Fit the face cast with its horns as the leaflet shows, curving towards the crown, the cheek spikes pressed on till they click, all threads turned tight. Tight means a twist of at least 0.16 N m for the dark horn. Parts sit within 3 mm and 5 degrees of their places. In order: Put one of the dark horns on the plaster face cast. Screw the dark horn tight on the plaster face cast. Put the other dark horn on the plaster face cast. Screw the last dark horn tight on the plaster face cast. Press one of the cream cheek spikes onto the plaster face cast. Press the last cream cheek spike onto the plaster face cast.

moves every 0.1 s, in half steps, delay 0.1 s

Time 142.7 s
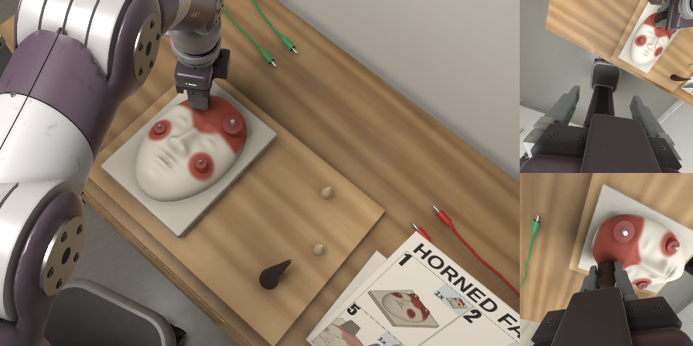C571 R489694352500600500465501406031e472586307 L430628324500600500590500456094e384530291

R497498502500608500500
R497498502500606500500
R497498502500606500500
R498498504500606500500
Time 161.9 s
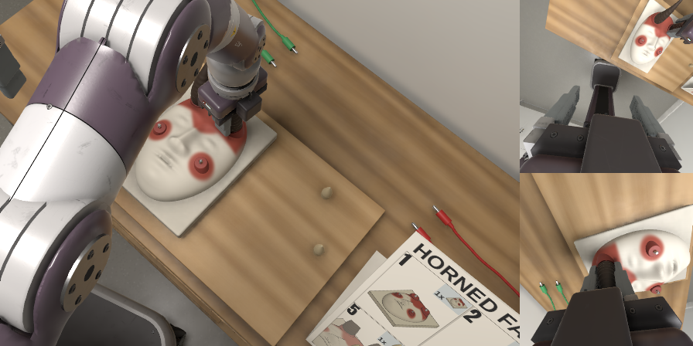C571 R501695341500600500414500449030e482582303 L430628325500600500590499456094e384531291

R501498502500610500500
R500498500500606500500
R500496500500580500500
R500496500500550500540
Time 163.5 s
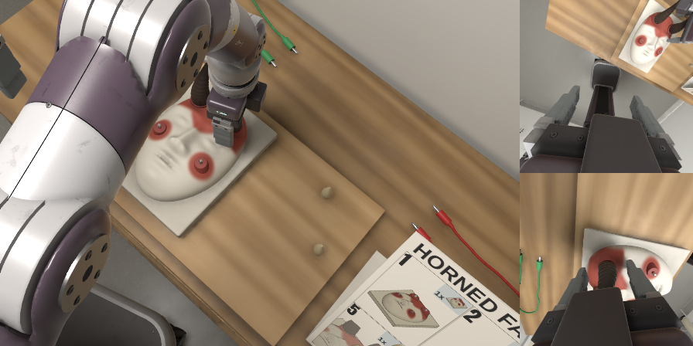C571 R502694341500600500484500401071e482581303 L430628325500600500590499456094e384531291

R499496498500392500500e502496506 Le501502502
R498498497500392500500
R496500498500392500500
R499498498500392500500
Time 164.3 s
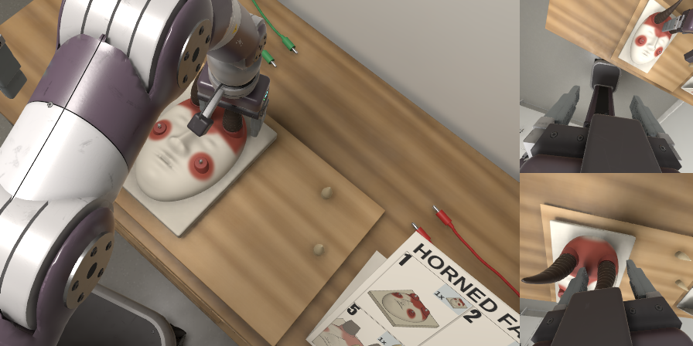C571 R501694340500600500599500484071e482580303 L430628325500600500590499456094e384531291

R499498498500436500500
R499498498500476500500
hold
hold
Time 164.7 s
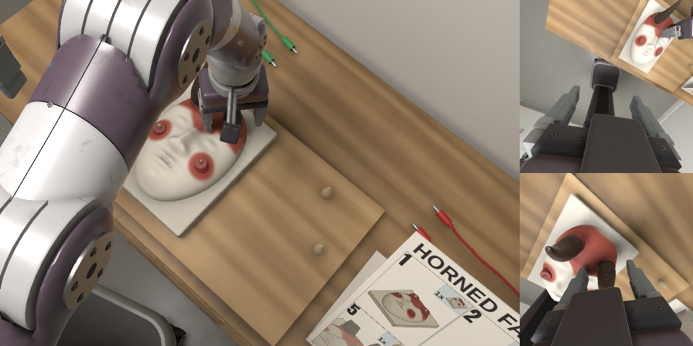C571 R502694340500600500599500513071e482580303 L430628325500600500590499456094e384531291

R499498498500500500460
R499498498500500500460
R499498498500500500460
R497498500500500500460
R499498498500500497490
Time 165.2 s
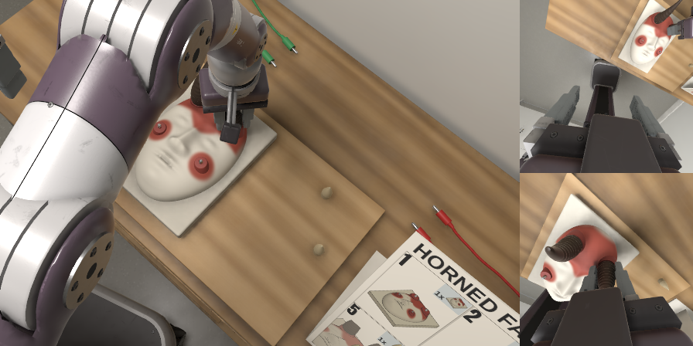C571 R501694340500600500599500513032e482581303 L430628325500600500590499456094e384531291

R499498498500500497490
R499498498500508500490
R499498498500542500500
R499498498500580500500
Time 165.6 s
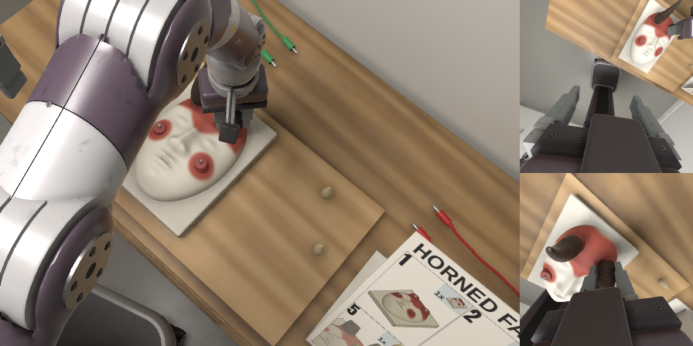C571 R501694340500600500600500507031e482580303 L430628325500600500590499456094e384531291

R499498498500600500500
R499498498500606500500
R499498498500606500500
R499498498500606500500
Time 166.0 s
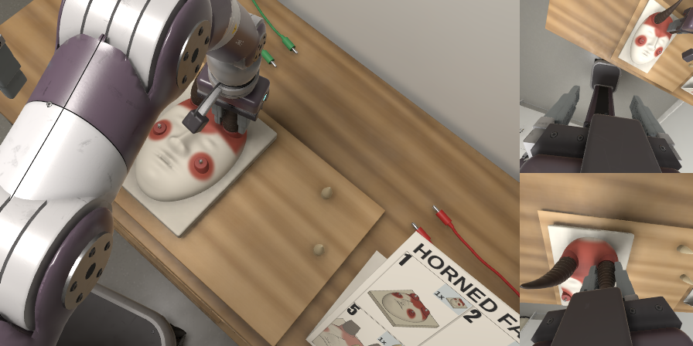C571 R501694340500600500586500449031e482581303 L430628325500600500590499456094e384531291

R499498498500606500500
R499498498500606500500
R497498500499604498500
R497498500499604498500
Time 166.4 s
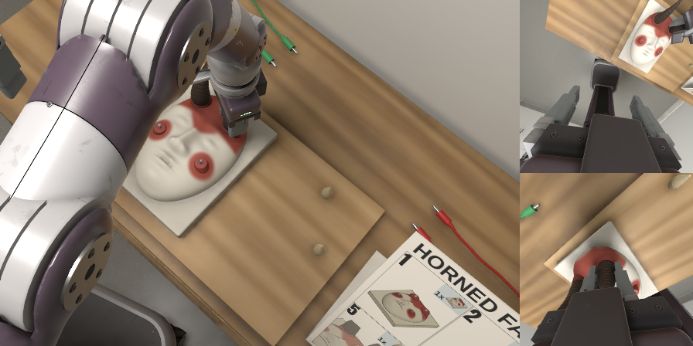C571 R502694340500600500517500401031e482581303 L430628325500600500590499456094e384531291

R497498500500606500500
R497498500500606500500
R497498500500606500500
R497498500500606500500
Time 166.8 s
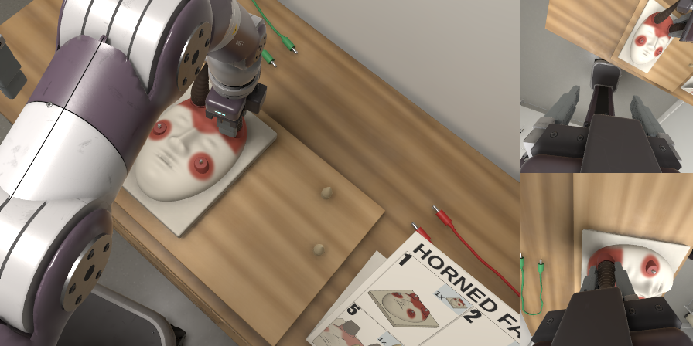C571 R502694340500600500444500417031e482581303 L430628324500600500590500456094e384531291

R497498500500604500500
R498498501500604500500
R498498501500606500500
R498498501500600500500
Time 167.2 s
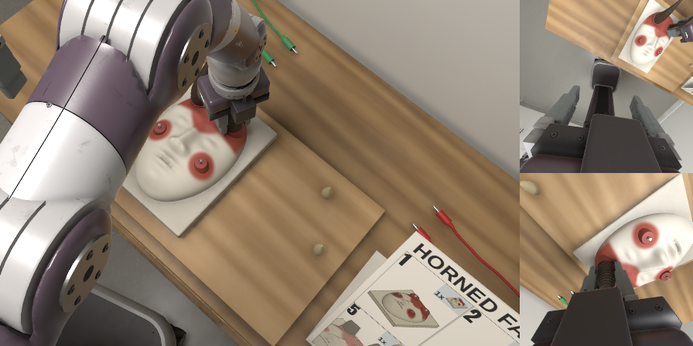C571 R501694340500600500403500478031e482581303 L430628324500600500590499456094e384531291

R498498501500578500500
R498498501500548500540
hold
R499498498500494500500
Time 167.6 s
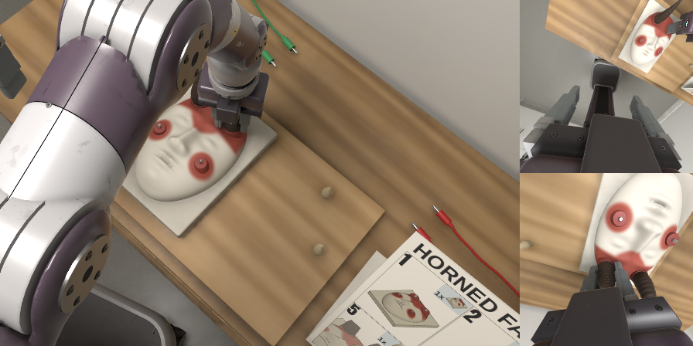C571 R501694341500600500403500526054e482581303 L430628325500600500590499456094e384531291

R499498498500452500500
R499498498500410500500
R499498498500390500500
R498498497500386500500
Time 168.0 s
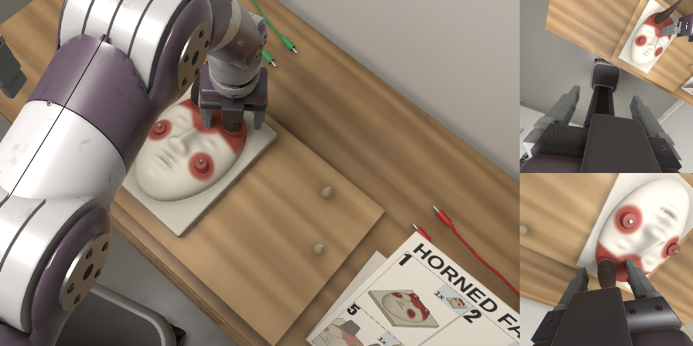C571 R501694341500600499401500483071e482581303 L430628325500600500590499456094e384531291

R499498498500386500500
R499498498501386502500
R499498498501384502500
R499498498500384500500
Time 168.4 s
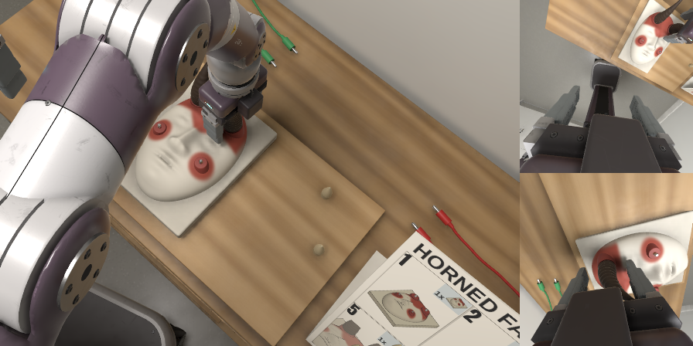C571 R501694341500600500445500416071e482581303 L430628325500600500590499456094e384531291

R499498498500386500500
R499496498500386500500
R499496498500386500500
R498498497500386500500
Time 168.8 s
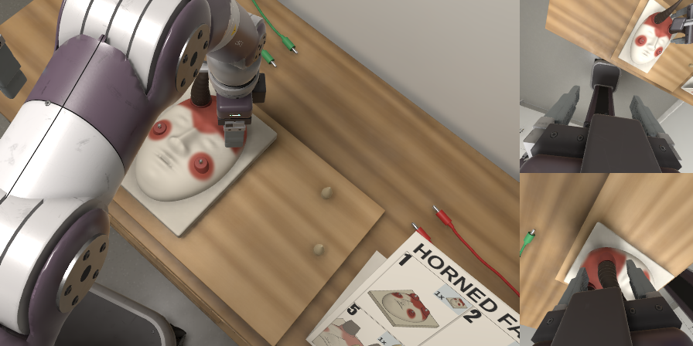C571 R502694341501600500525500403071e482581303 L430628325500600500590499456094e384531291

R498500497500386500500
R499498498500386500500
R499498498498386501500
R499498498498394501500
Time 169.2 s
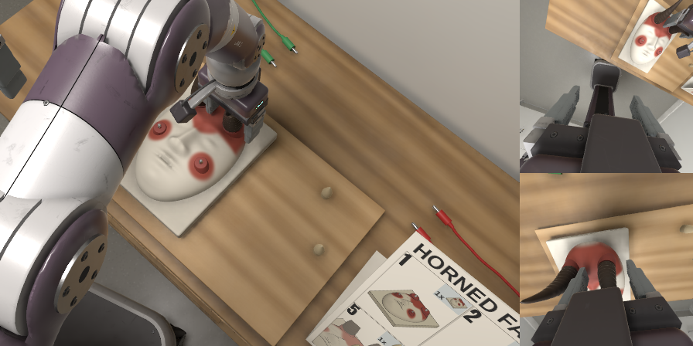C571 R502694341501600500588499453071e482581303 L430628325500600500590499456094e384531291

R499498498500432500500
R499498498502474499500
hold
R497498500500500500500
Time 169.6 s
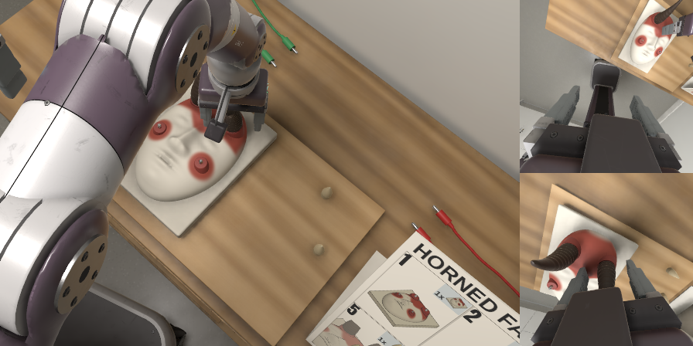C571 R502694340501600500600499492071e482581302 L430628325500600500590499456094e384531291

hold
R499498498
hold
hold
R499498498500500500460
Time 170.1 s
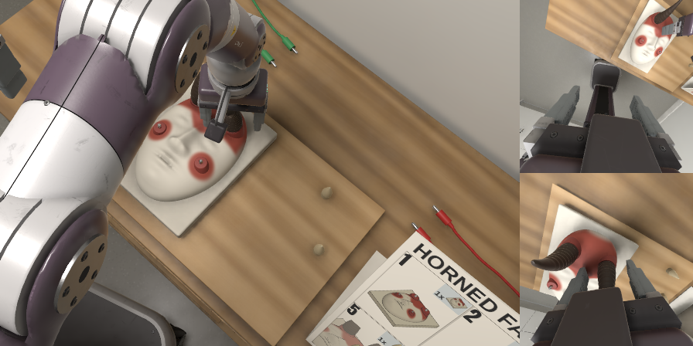C571 R501694340501600500600499492071e482581302 L430628325500600500590499456094e384531291

R499498498500500500460
R499498498500500500460
R499498498500500500461
hold
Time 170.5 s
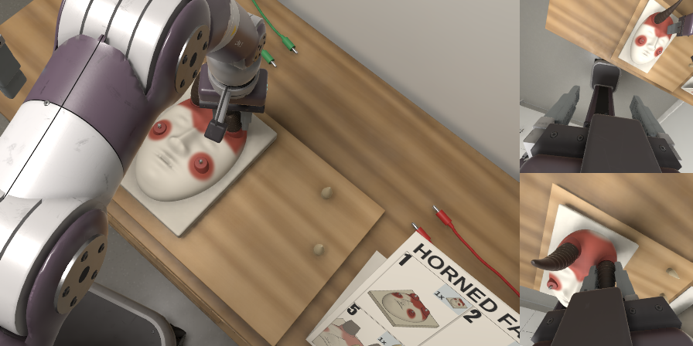C571 R501694340500600500600500492031e482581303 L430628325500600500590499456094e384531291

hold
R499498498500524500500
R499498498500566500500
R499498498500598500500
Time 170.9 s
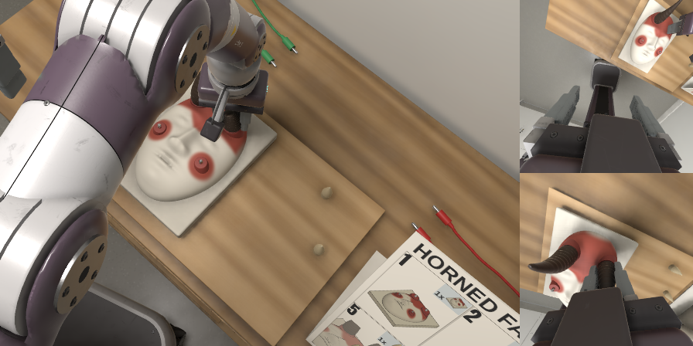C571 R501694340500600500596500471030e482581302 L430628325500600500590499456094e384531291

R499498498500610500500
R499498498499610498500
R499498498499610498500
R499498498499612498500
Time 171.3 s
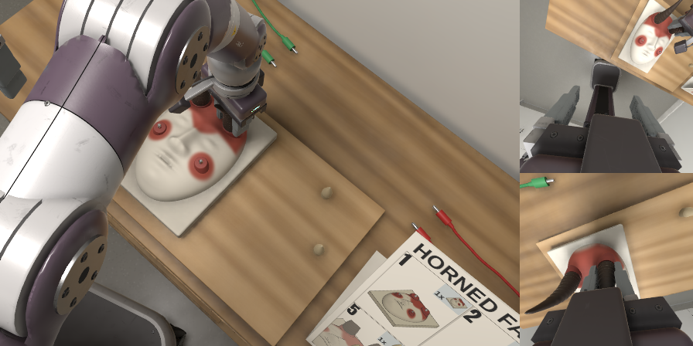C571 R502694340500600500546500411030e482581302 L430628324500600500590499456094e384531291

R499498498499610498500
R497498500499610498500
R497498500500612500500
R497498500500612500500
